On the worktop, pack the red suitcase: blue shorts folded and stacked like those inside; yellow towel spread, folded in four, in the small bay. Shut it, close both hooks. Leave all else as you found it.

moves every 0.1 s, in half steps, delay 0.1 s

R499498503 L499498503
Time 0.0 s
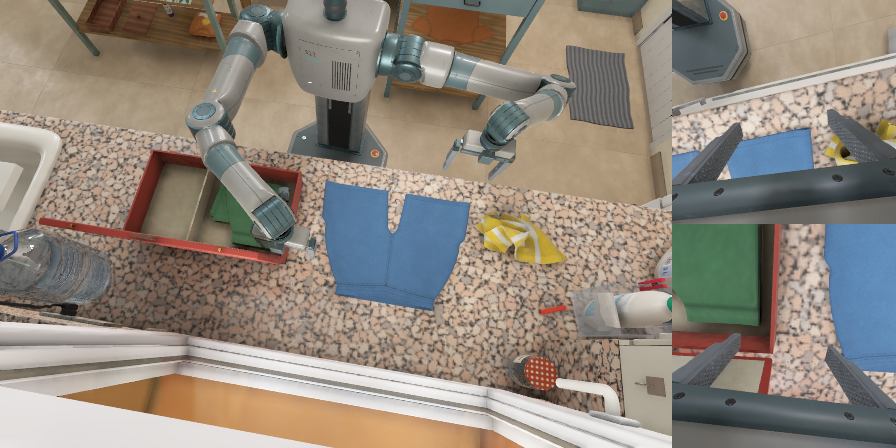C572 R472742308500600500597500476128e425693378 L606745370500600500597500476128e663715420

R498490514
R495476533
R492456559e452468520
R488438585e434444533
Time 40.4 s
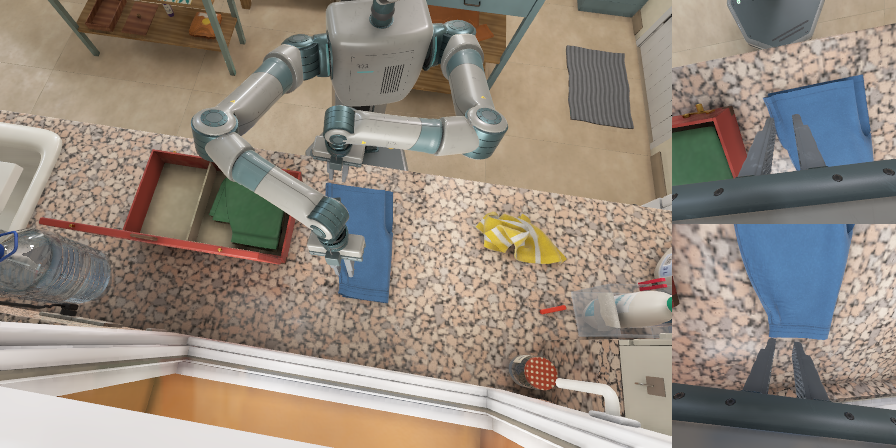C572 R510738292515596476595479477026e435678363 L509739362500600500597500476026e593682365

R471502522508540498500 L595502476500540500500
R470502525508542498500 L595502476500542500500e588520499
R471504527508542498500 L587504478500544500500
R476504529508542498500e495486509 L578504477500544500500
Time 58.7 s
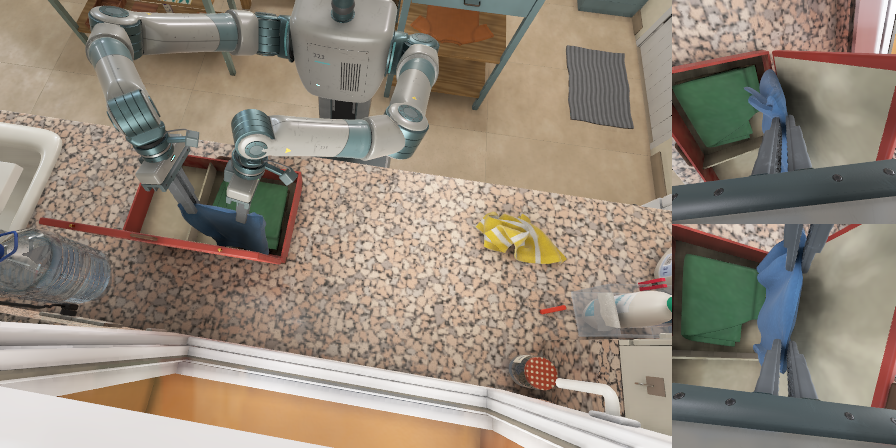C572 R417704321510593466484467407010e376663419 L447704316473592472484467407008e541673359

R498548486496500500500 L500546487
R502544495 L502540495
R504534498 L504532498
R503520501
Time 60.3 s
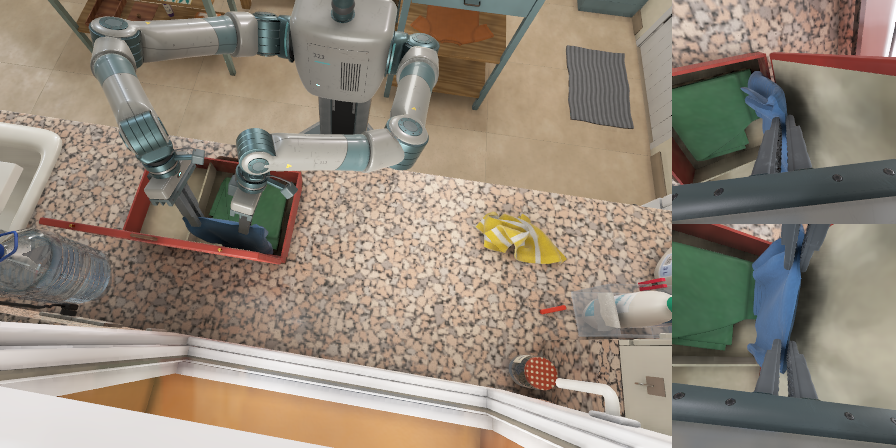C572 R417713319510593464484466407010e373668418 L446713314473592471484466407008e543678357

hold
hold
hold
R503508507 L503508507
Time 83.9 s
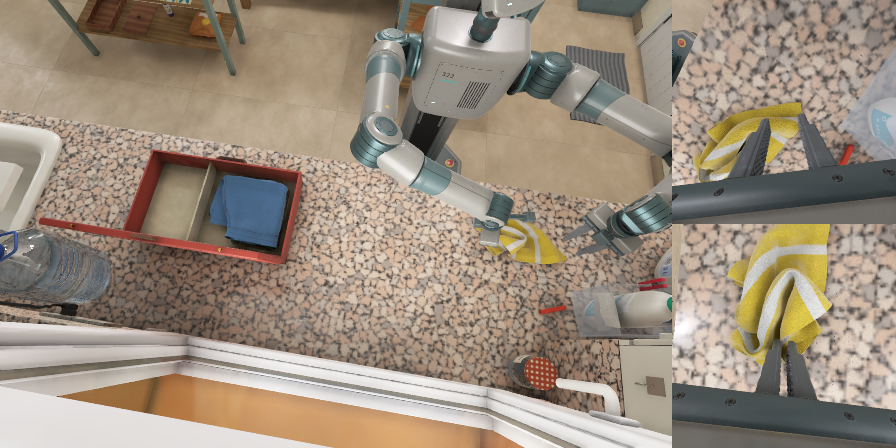C572 R625765325534594502476511403009e527680359 L678749313500600500557500418041e742703365

R492442502488502497500e485456520
R486424504485502496500e477450526
R480416505485500496495e471448529
R475418507488500497500e468454530
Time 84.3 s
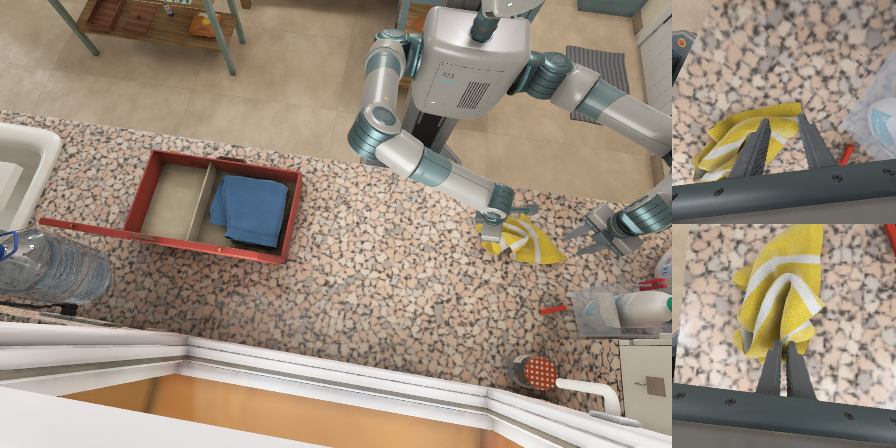C572 R624757325535594496475505403008e525673362 L678749313500600500557501418041e742703365

R468422508
R460426509
R450428510
R443432511
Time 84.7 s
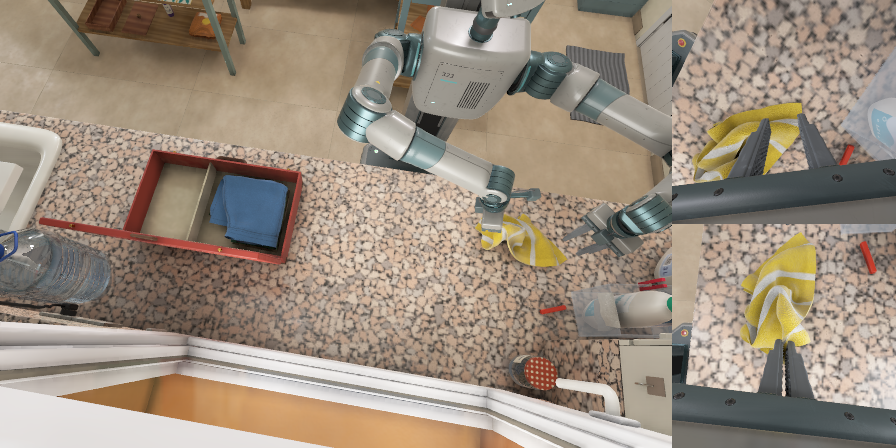C572 R618742326536593491475500403005e516664369 L678749313500600500557500418041e742703365

R442440509
R445450510
R453462508
R463472506
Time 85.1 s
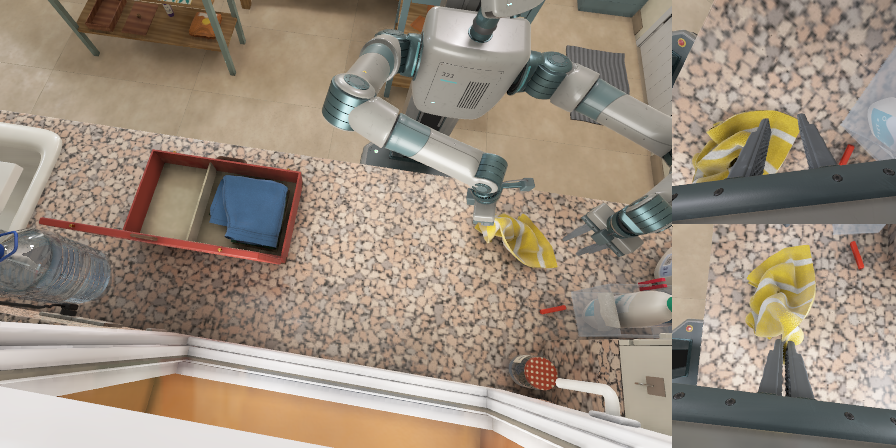C572 R609733327536593491476500403005e510662373 L678749313500600500557500418041e742703365

R478484504
R488492503
R497496503498500501500
hold
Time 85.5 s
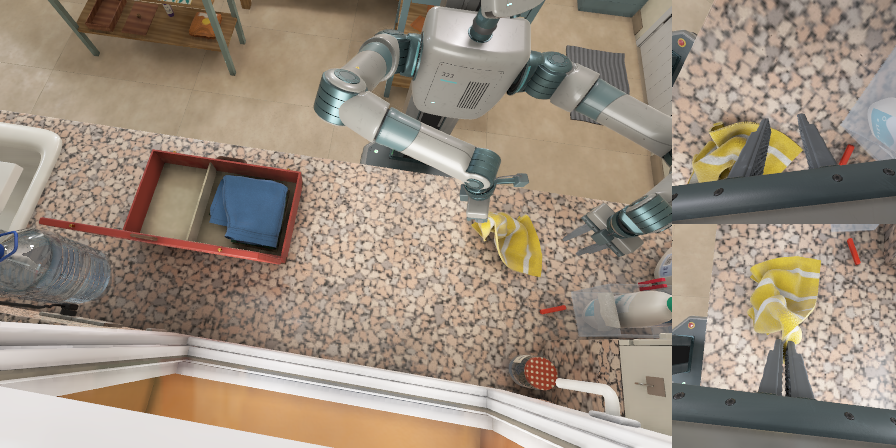C572 R605730327536593491476501403005e506662375 L678749313500600500557500418041e742703365

R499498503
hold
hold
L494498501500502500500
L488498497500506500500
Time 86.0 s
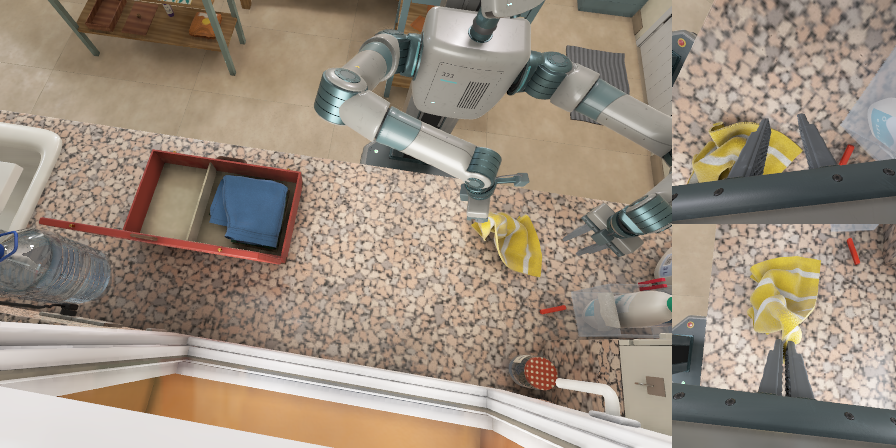C572 R605730327536593491476500403005e506661375 L678749313500600500557500418041e742703365

L479498492500514500500
L473498488500522500500e480490481
L468500484498526501500e477490478
L466500485498528501500e472498473
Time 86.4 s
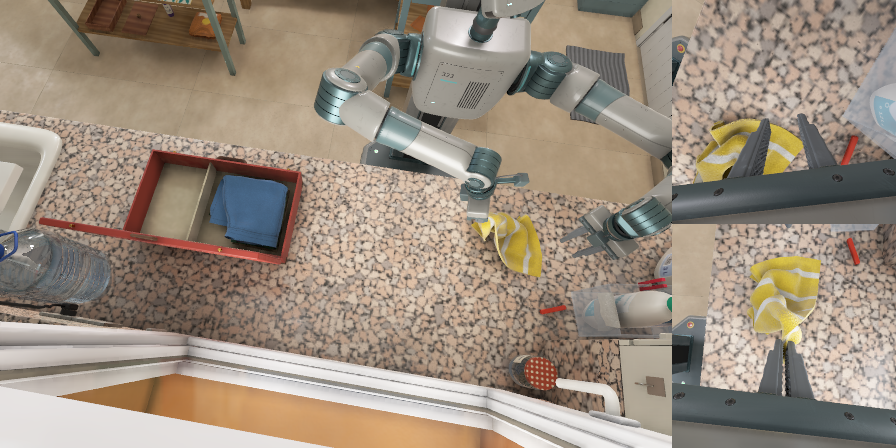C572 R605730327536593491476500403005e506661375 L674749311499600500548501412041e739702362

L466502485499528498500e472502473
L468504484499528498500
L470506483500528500500
L471508485500528500500
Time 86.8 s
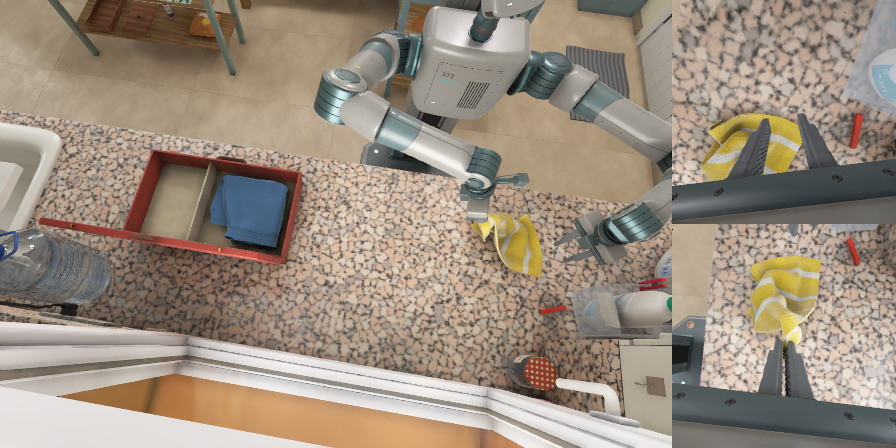C572 R605730327536593491476500403005e506661375 L669750307500600500532500405041e734702358

L471510485498528501500
L474510486498528501500
L474512486498528501500
L475514485500528500500
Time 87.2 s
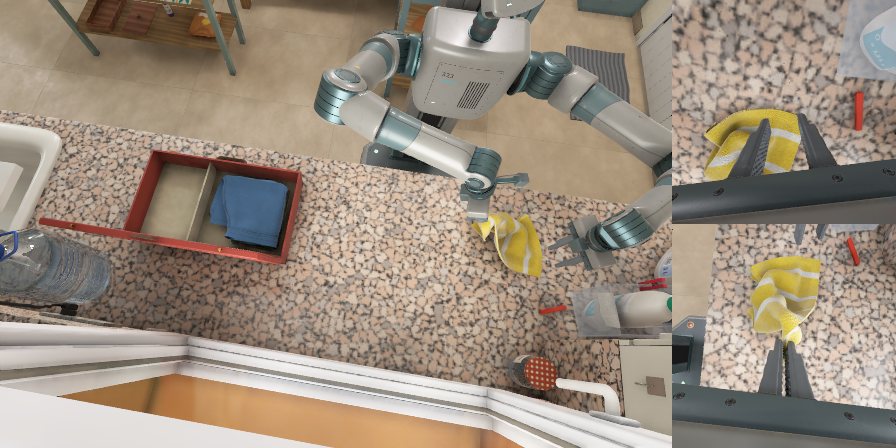C572 R605730327536593491476500403005e506661375 L664752304499600500515500401041e731703354

L477516484500528500500
L479516483500528500500
L480518485498528501500
L481520487498528501500
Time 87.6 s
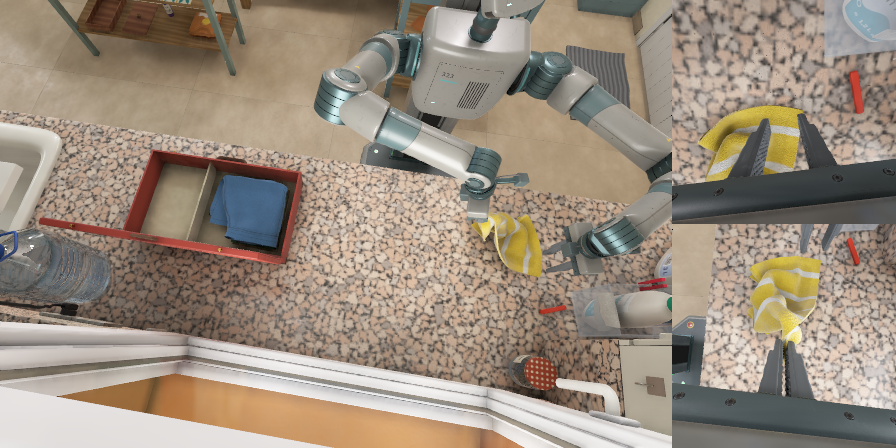C572 R605730327536593491476500403005e506661375 L661756301499600500498500400041e727705351

L483528486499528498500
L482538484499526498500
L485548487500522500500
L490554492498518501500e492522493
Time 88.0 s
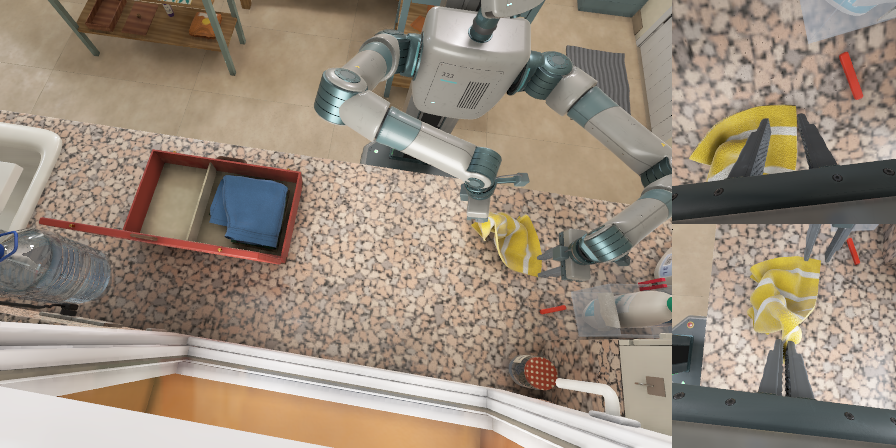C572 R605730327536593491476500403005e506661375 L658762298500600501483501402041e724708349

L496548495498512501500
L498538501
L497524503
L497512503
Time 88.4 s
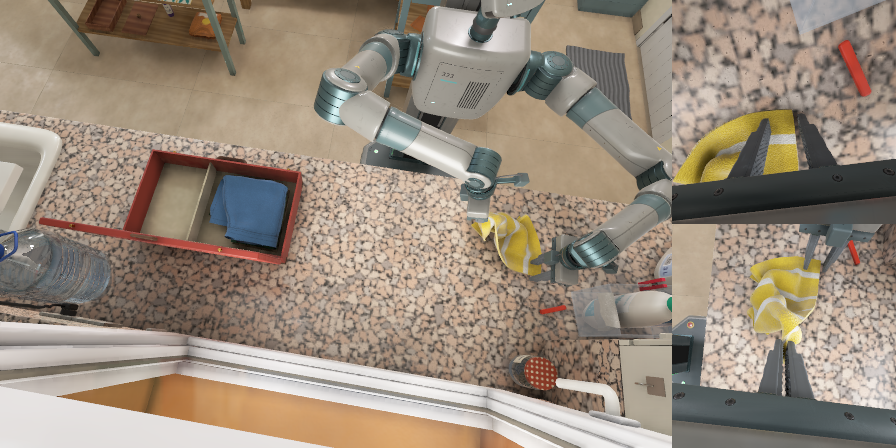C572 R605730327536593491476500403005e506661375 L657769298499600500477500403041e725711349

hold
hold
L499508503500500500494
hold
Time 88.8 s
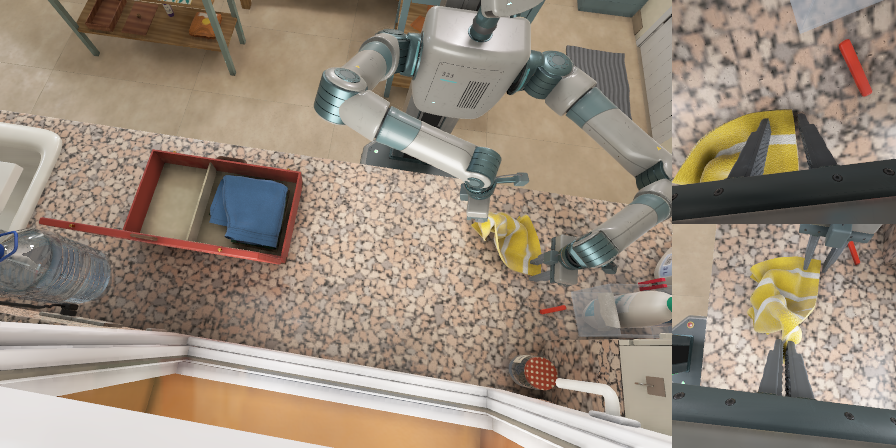C572 R605730328536593491476500403005e506661375 L657769298500600500477500403041e725711349

hold
hold
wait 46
L498508501498498501490
L498506501498498501490
